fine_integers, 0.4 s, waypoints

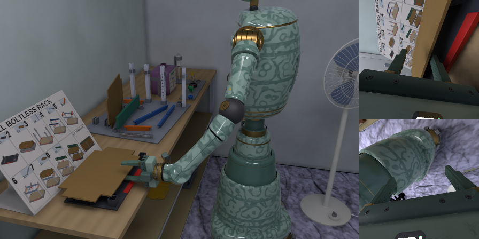R 77 -342 599, 0 49 -87, 1 -87 -49, 110. L 441 608 861, 99 -1 -11, -11 0 -99, 55. Base. Camera -41 1579 1566, 24 -87 -42, -97 -26 -2
7714,-34215,59921,-26251,-98,43,11000,44055,60759,86136,-12882,12920,-11659,5489,0,0,0

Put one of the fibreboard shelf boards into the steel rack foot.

7693,-34236,59940,-26300,-130,-23,11000,44437,60768,86093,-12898,12928,-11638,5489,-1,-2,5
